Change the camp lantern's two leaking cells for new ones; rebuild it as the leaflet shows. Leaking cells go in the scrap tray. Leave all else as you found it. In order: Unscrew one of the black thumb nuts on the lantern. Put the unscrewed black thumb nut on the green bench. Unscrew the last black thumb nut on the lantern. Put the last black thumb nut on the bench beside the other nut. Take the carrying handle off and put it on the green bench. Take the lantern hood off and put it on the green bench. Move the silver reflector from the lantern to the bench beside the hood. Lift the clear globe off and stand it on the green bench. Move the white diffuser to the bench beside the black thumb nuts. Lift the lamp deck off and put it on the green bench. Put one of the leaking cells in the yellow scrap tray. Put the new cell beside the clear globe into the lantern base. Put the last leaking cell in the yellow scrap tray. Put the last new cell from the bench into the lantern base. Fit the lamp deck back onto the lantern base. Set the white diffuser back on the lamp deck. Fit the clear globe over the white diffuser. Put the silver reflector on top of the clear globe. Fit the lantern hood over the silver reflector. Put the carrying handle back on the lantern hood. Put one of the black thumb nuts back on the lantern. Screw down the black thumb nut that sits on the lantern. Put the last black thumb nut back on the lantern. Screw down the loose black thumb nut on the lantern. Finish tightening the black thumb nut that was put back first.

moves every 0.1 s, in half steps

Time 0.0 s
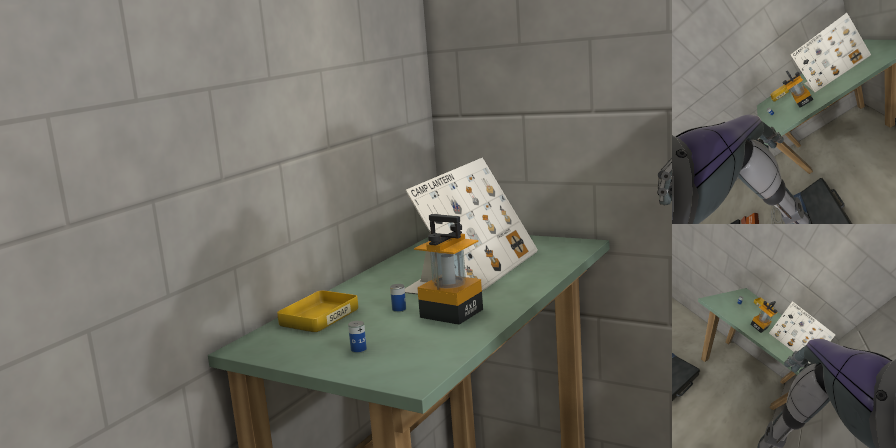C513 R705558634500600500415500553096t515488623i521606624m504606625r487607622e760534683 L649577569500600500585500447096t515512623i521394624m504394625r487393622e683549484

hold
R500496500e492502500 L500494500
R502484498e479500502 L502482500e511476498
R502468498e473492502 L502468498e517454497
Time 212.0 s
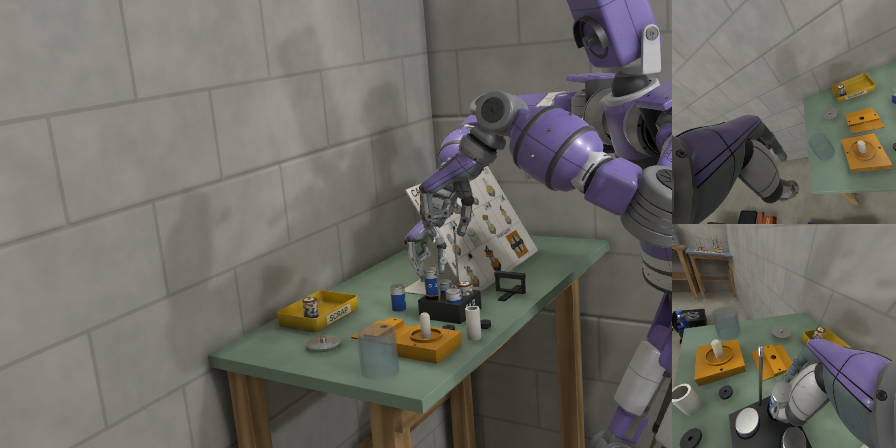C513 R542631675514592463402508482016t515526624i515568625m507545563r490543556e596556757 L543584582499600501598501480020t515477624i515428626m506457574r490459566e617570532

R502514498
R500522500
R500536500
R500546500
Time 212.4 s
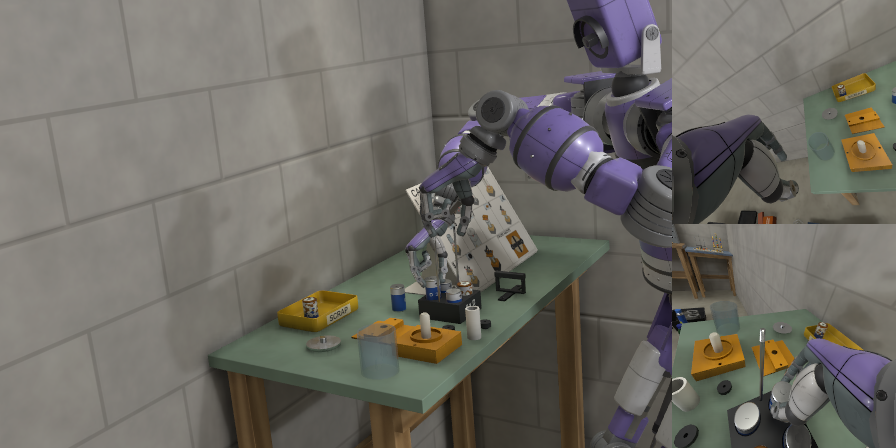C513 R542637674514592463402508482016t515526624i515568625m507545563r490543556e595559756 L543584582499600501598501480020t515477624i515428626m506457574r490459566e617570532

R502536500
R502524500
R500512500
hold
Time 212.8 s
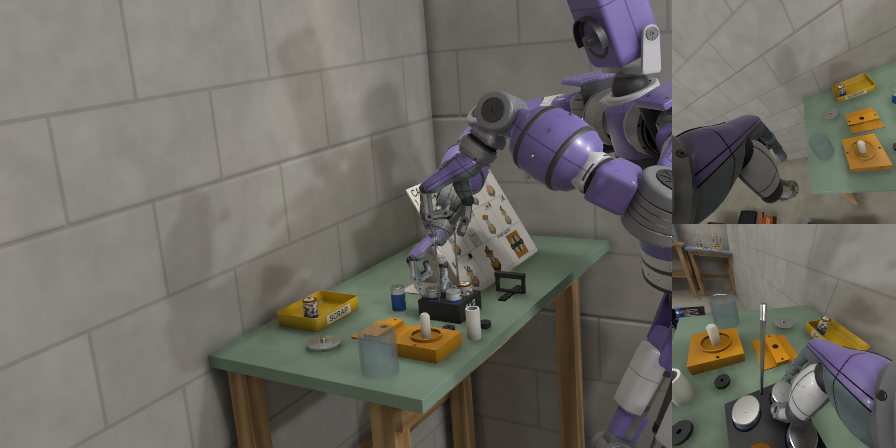C513 R542642674514592463402508482016t515526624i515568625m507545563r490543556e594562755 L543584582499600501598501480020t515477624i515428626m506457574r490459566e617570532

hold
R500502500t502513497i502485496
Rt500504499i500495499
R500500500t500499500i500501500
Rt500499500i500502500
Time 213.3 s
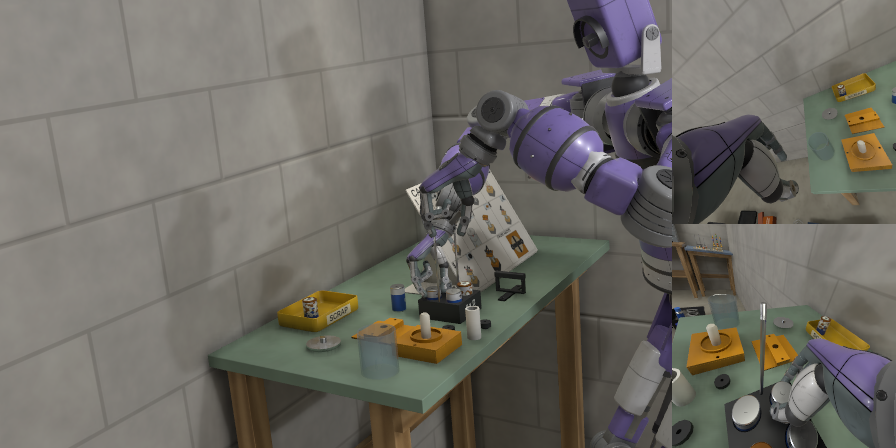C513 R542642674514592463402508482018t515524624i515569625m507545563r490543556e593562755 L543584582499600501598501480020t515477624i515428626m506457574r490459566e617570532

Rt500499500i500502500
Rt500499500i500502500
R500500500t500495500i500505500m500499502r500499502
Rt500495500m500499505r500499505
Rm500498507r500499505
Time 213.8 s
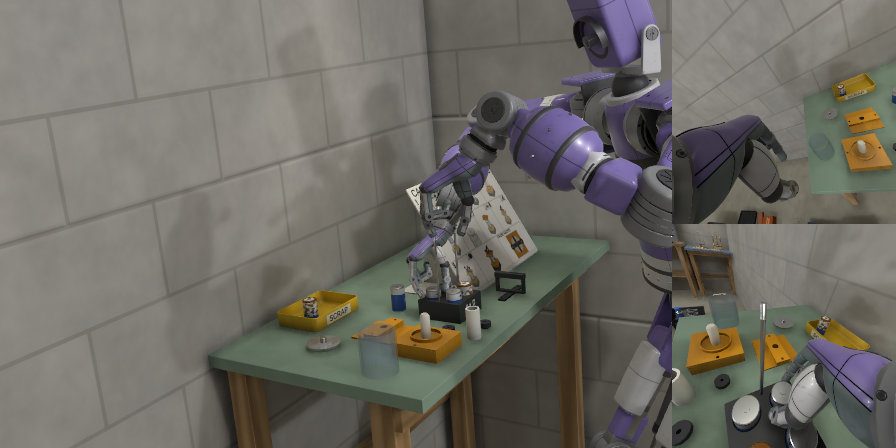C513 R542642674514592463402508482025t515519624i515575625m507544566r490542559e593562755 L543584582499600501598501480020t515477624i515428626m506457574r490459566e617570532

Rm500499507r500499506
Rm500500506r500499505
Rr500499504
R500496500e498492500
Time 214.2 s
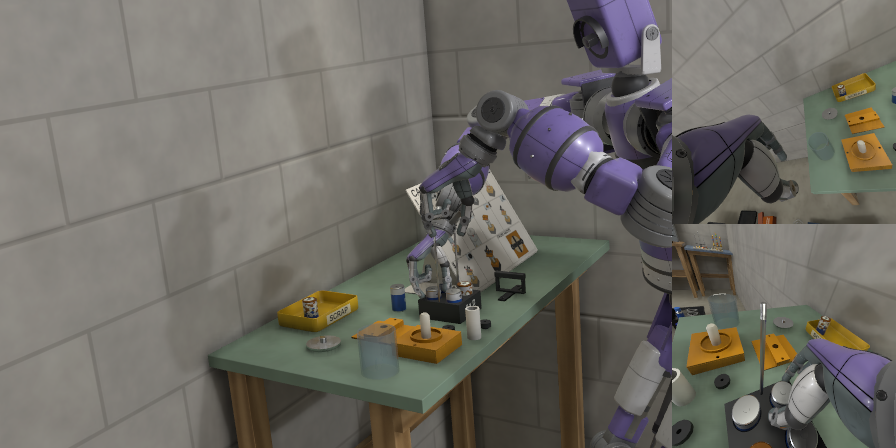C513 R542642674514592463402508482026t515518624i515575625m507543573r490540565e593562755 L543584582499600501598501480020t515477624i515428626m506457574r490459566e617570532

R500480500r500500501e500480502
R502460500t500499500i500502500e507476508
R506442501
R508432500502500500500t500499500m500500501
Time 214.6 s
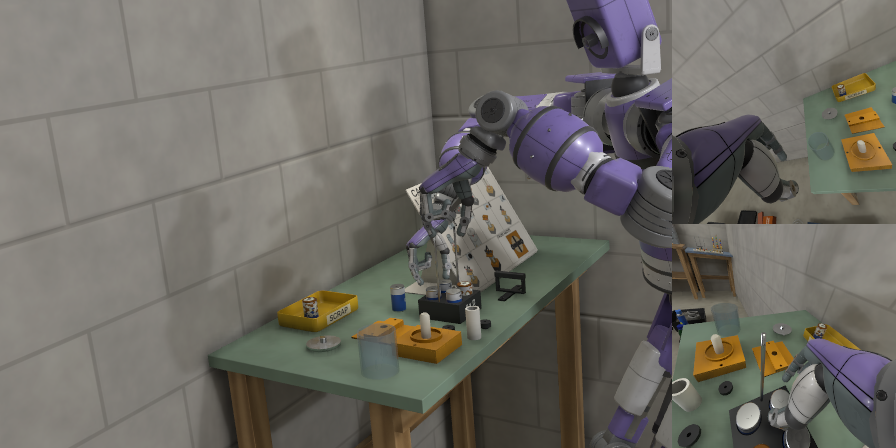C513 R543634675514592463402508482028t515518624i515577625m507543574r490540566e595558756 L543584582499600501598501480020t515477624i515428626m506457574r490459566e617570532

R511438498514500503500
R513454497527502506500
R513456495535502507500
R513458497537502508500
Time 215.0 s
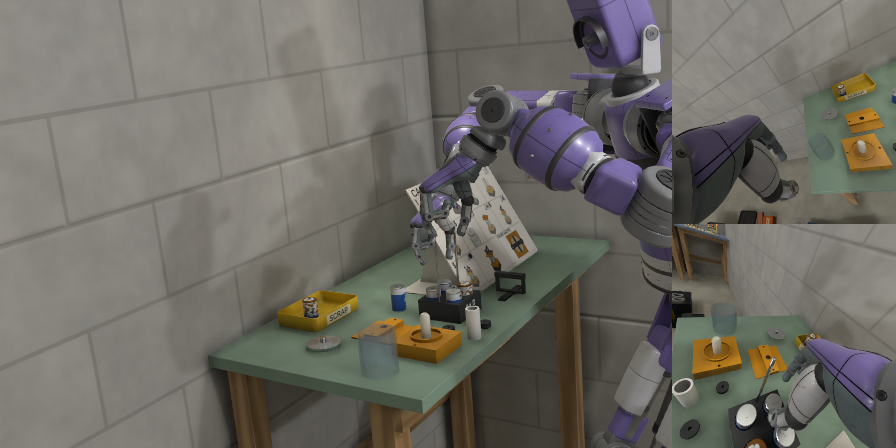C513 R546622675509598482401506485028t515517624i515577625m507543574r490540566e594552756 L543584582499600501598501480020t515477624i515428626m506457574r490459566e616570532

R515458497537502508500
R517460495537502508500e459460461
R519462496537502508500
R519462496539502508500
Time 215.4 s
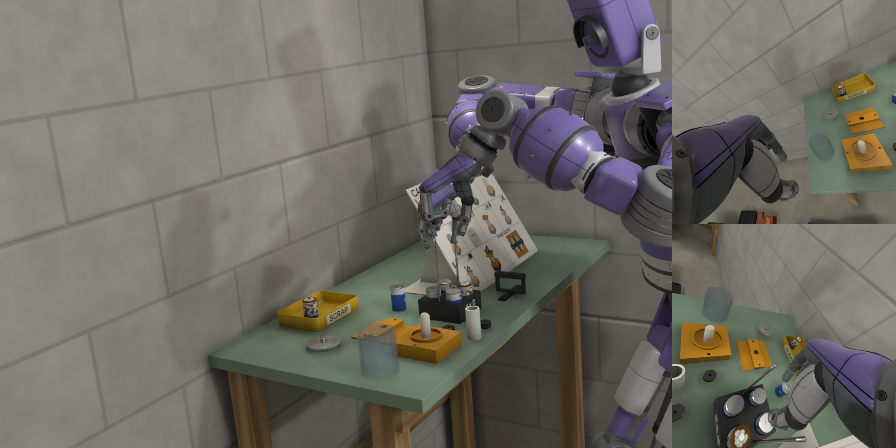C513 R549613675502600509401503488028t515517624i515577625m507543574r490540566e586545748 L543584582499600501598501480020t515477624i515428626m506457574r490459566e617570532

R520464494540502506500
R520464494538502506500
R521466496538502506500
R525468497538502506500
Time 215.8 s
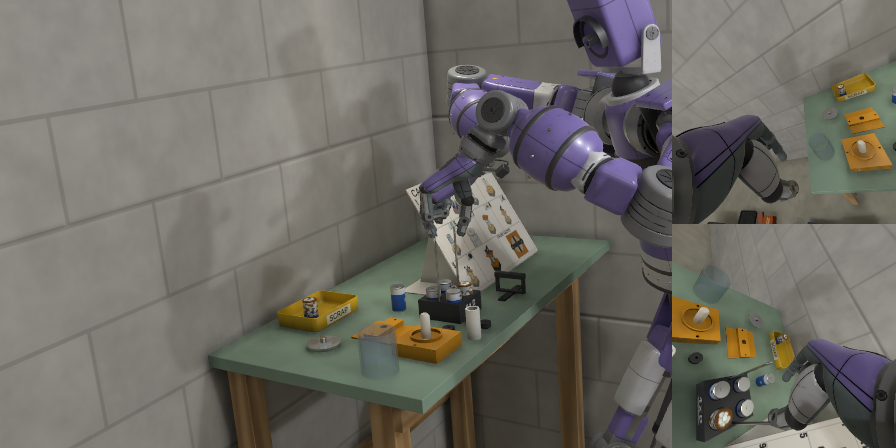C513 R554605676498593536400501490028t515517624i515577625m507543574r490540566e577537735 L543584582499600501598501480020t515477624i515428626m506457574r490459566e617570532

R529476498536502505500e469464422
R531490498534502503500e474462413
R527520500526502503500e476476421
R518550500516502501500
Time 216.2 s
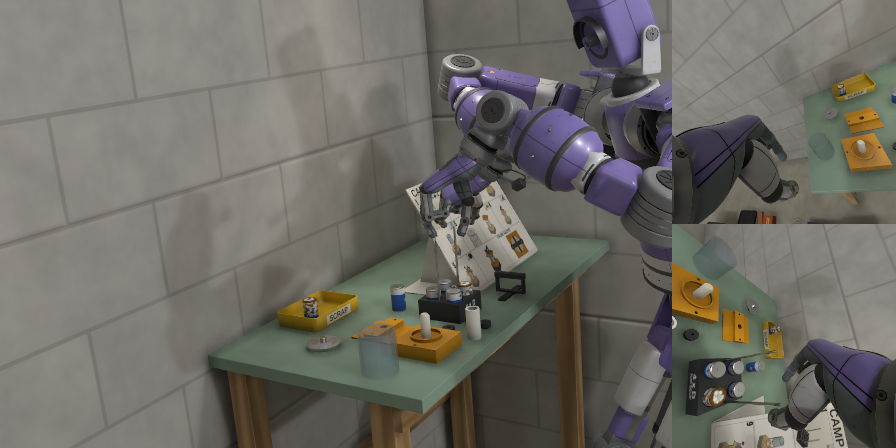C513 R560605676495583555400499492028t515517624i515577625m507543574r490540566e571530718 L543583582499600501598501480020t515477624i515428626m506457574r490459566e616570532

R510576500508500500500
R504600501
R500602500
R500596500
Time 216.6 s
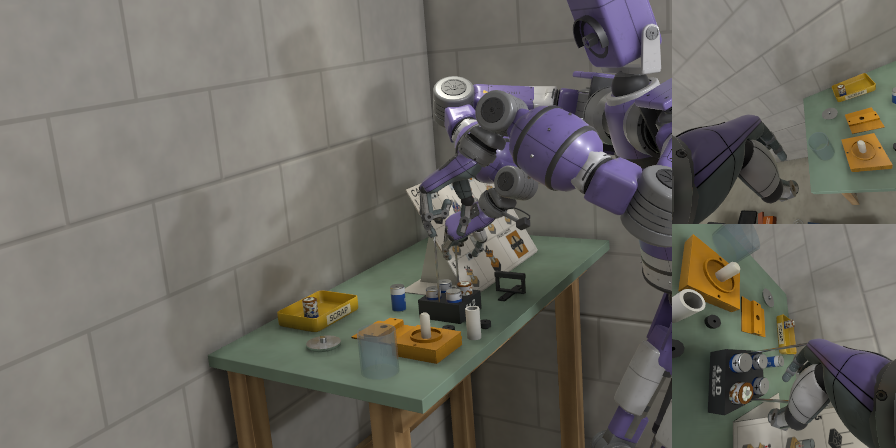C513 R560626677496582558400500492028t515517624i515577625m507543574r490540566e566542710 L543584582499600501598501480020t515477624i515428626m506457574r490459566e617570532

R502576500
R502548500
R500526500
hold
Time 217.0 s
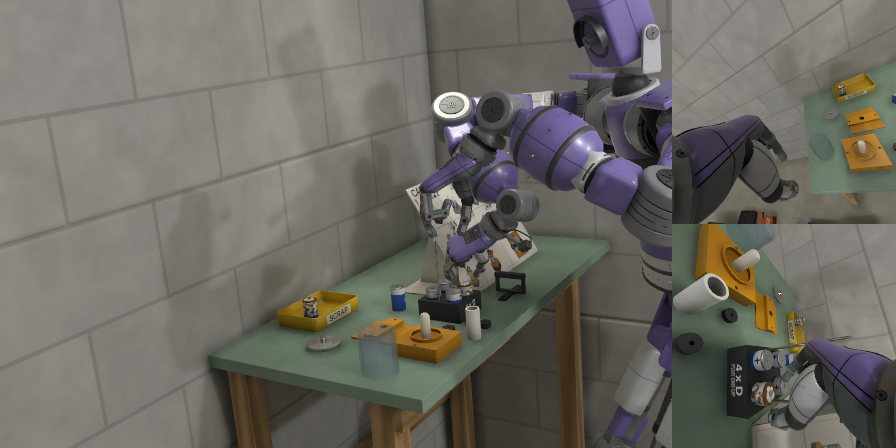C513 R560635677496582558400500492028t515517624i515577625m507543574r490540566e564551707 L543584582499600501598501480020t515477624i515428626m506457574r490459566e617570532

R500502500
hold
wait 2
R500514500t500503500i500497500
R502528500t501507499i501493499m500500498r500500499
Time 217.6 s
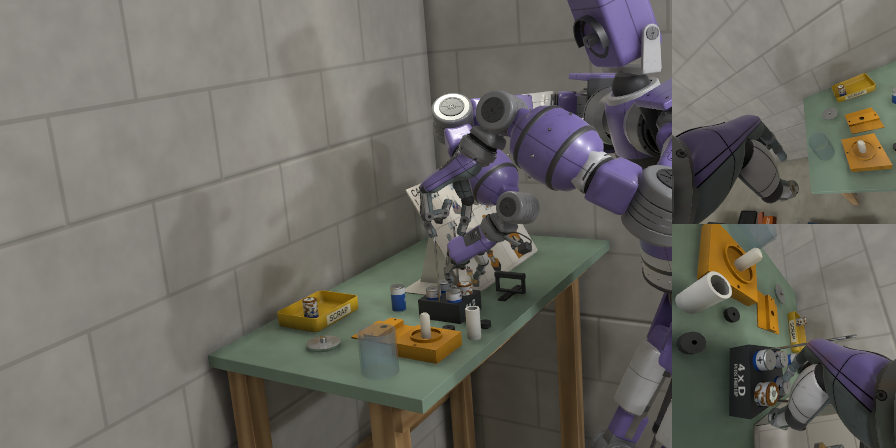C513 R561638677496582557400500492026t515519624i515575625m507543574r490540566e564552707 L543584582499600501598501480020t515477624i515428626m506457574r490459566e617570532

R500532500t500501500i500499500m499500500r500500501
R500524500t500498500r500500501
R500514498m500500501
hold
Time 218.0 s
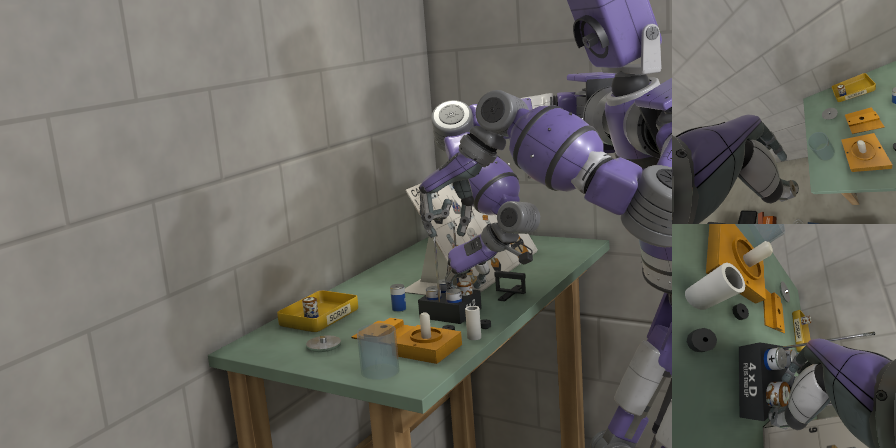C513 R561642676496582557400500492026t515519624i515575625m506543574r490540566e564556705 L543584582499600501598501480020t515477624i515428626m506457574r490459566e617570532

R500500500
Rt500503500i500497500
Rt500505500i500495500
Ri500495500
Rt500504500i500495500
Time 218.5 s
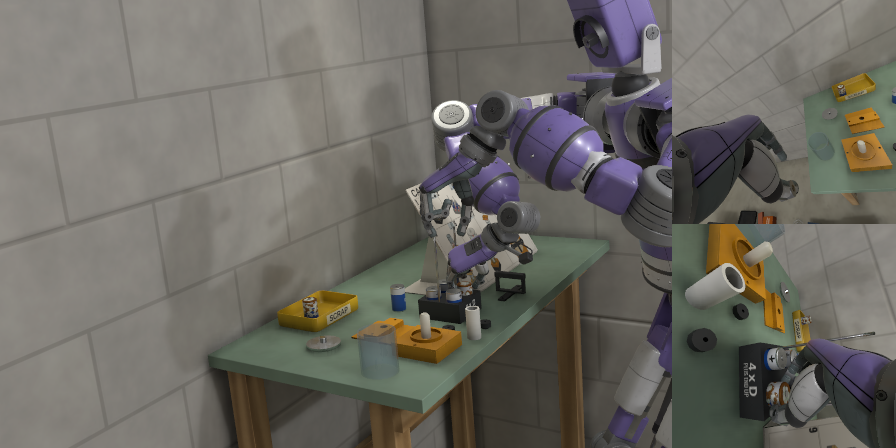C513 R561642676496582557400500492019t515523624i515570626m506543574r490540566e564556705 L543584582499600501598501480020t515477624i515428626m506457574r490459566e617570532

Rt500503500i500495500
Rt500503500i500497500
Rt500502500i500496499r500500499
Rt500508498i501491497m500500498r500500498
Rt501513497i502485496m500500497r500500497
Rt501515496m500500497r500500497
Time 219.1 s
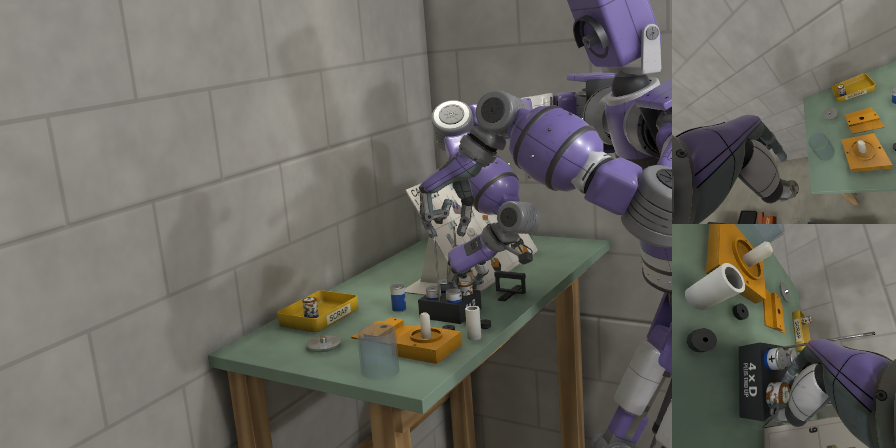C513 R561642677496582557400500492016t515524624i515567625m506543573r490540564e564556705 L543584582499600501598501480020t515477624i515428626m506457574r490459566e617570532

Ri502486496m500500497r500500497
Rm500500497r500500497
Rm500500497r500500497
Rm500500497r500500497
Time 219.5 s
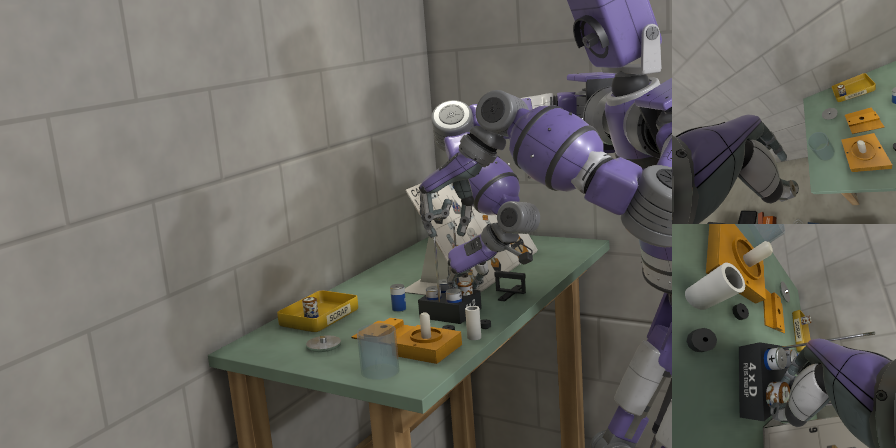C513 R561642677496582557400500492016t515525624i516567625m506544569r490541561e564556705 L543584582499600501598501480020t515477624i515428626m506457574r490459566e617570532

hold
R500498500t502516496i502484496m500500497r500501497
R500486500t502518495i502482495m500500497
R500470500
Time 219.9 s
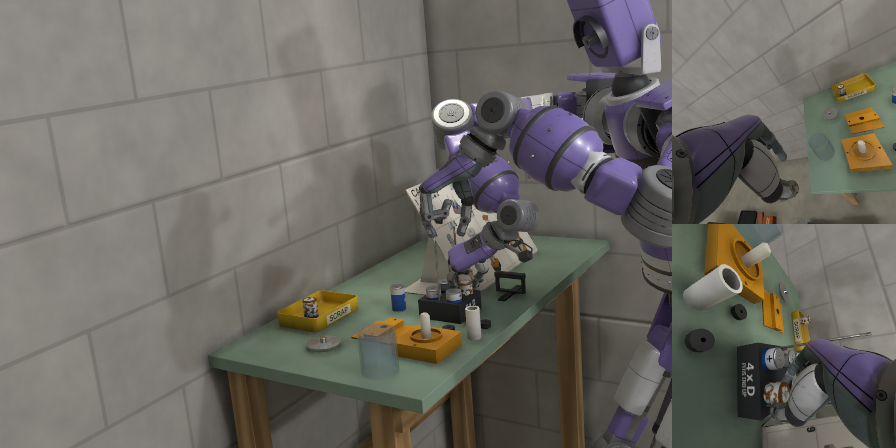C513 R561640677496582557400500492015t516525624i516567625m507544565r490541557e564555706 L543584582499600501598501480020t515477624i515428626m506457574r490459566e617570532

R500444500500502502500t501518495m500501498r500501499
R500420500
R500404498m500501499r500501499
R500396500500502498500
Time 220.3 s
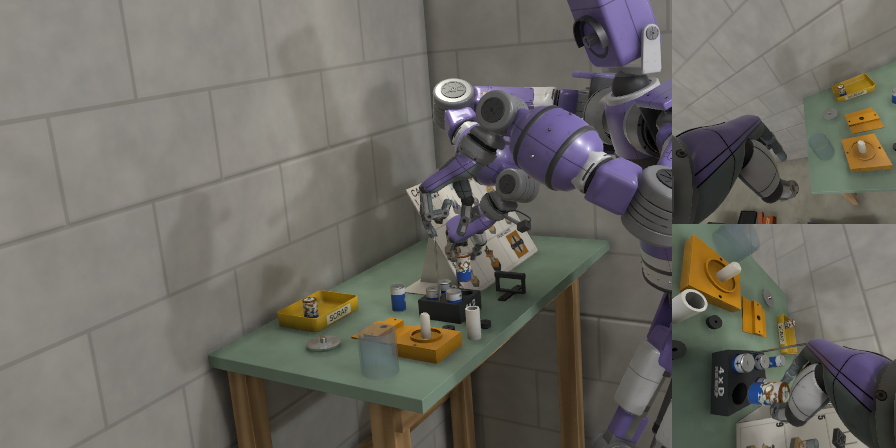C513 R561622676495582557400499493016t516525624i515567625m507545563r490543556e566543710 L543584582499600501598501480020t515477624i515428626m506457574r490459566e617570532

R500396500
R500392500500502500500e528424522
R498392500502502500500e536404516
R495394497502504500500e542408515
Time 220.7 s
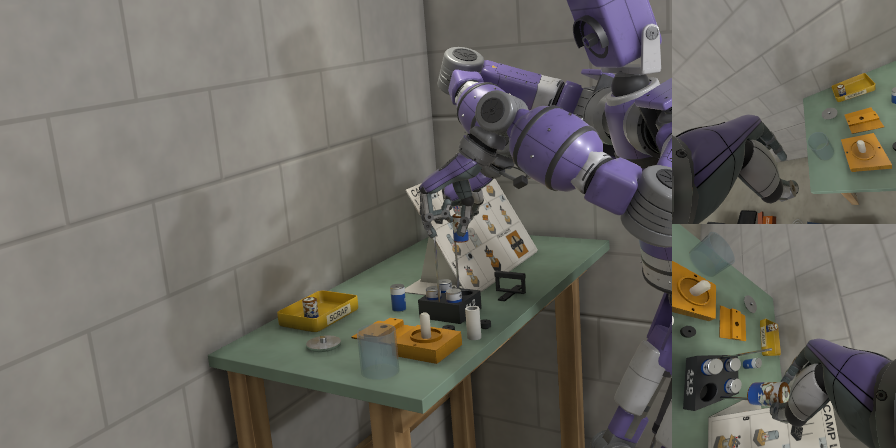C513 R560598677496582557400499494016t516525624i515567625m507545563r490543555e572526715 L543583582499600501598501480020t515477624i515428626m506457574r490459566e617570532

R482402488
R468418479500502498500
R444442466500502500500
R428480456500504500500
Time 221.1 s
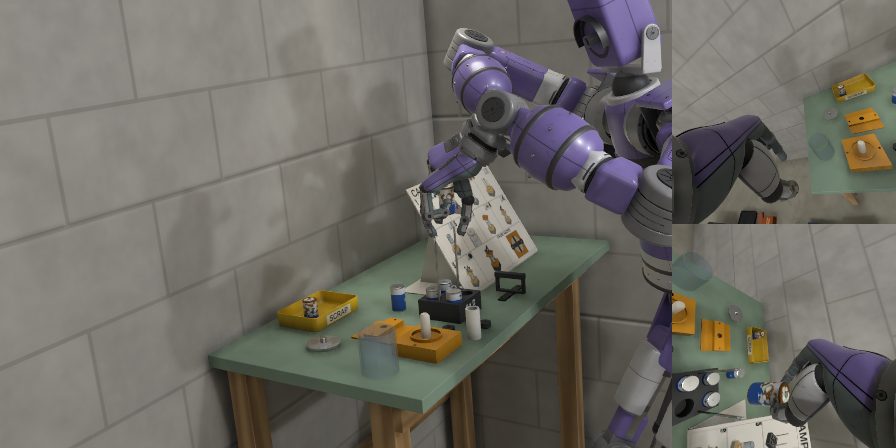C513 R552584671498582557400500496016t516525624i515567625m507545563r490543555e577516716 L543584582499600501598501480020t515477624i515428626m506457574r490459566e617570532

R417510450
R413530449
R413542455500502500500
R414548461
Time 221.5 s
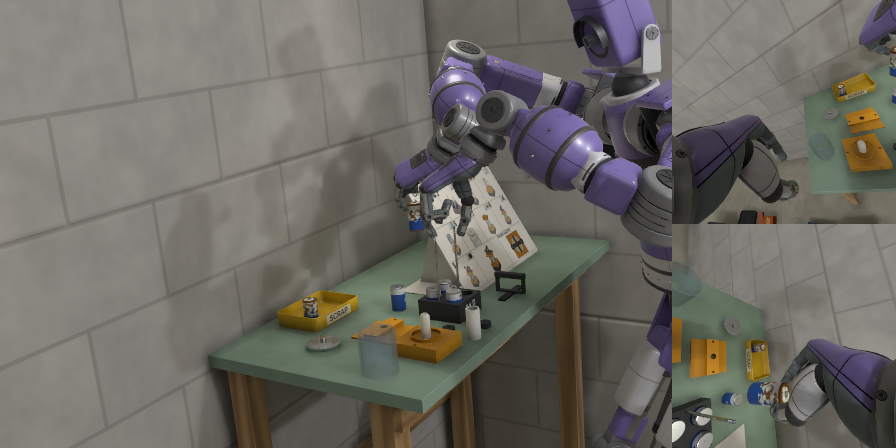C513 R533590661500582557400501499016t516525624i515567625m507545563r490543555e571522704 L543584582499600501598501480020t515477624i515428626m506457574r490459566e617570532

R410552471500500502500
R407554486499500504500
R410554508499502504500
R415556527
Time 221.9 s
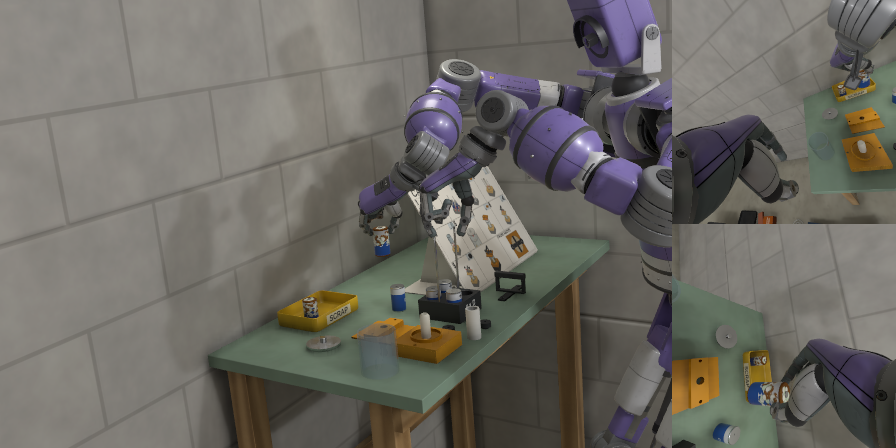C513 R513602659501582557400501501016t516525624i515567625m507545563r490543555e566532696 L543584582499600501598501480020t515477624i515428626m506457574r490459566e617570532

R423554547500500502500
R430552561500500502500
R438548573500502502500
R444546580
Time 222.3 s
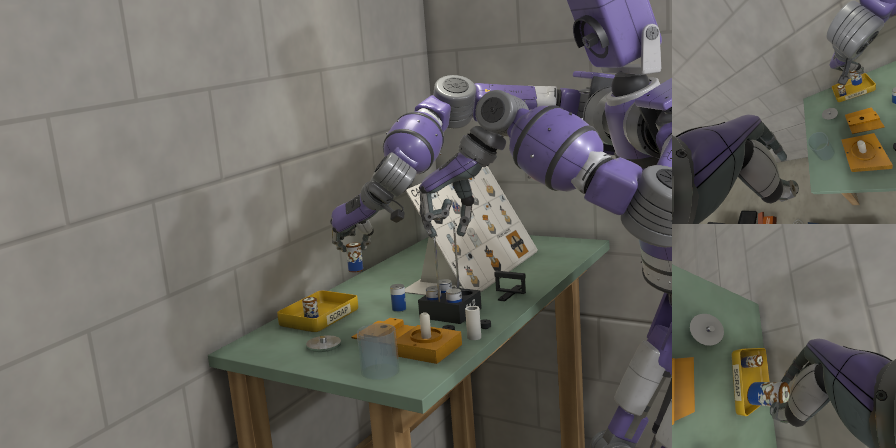C513 R499612673502582557400501502016t516525624i515567625m507545563r490543555e564541699 L543584582499600501598501480020t515477624i515428626m506457574r490459566e617570532

R446548583
R448550583500502502500
R451552576
R458556565e499554514
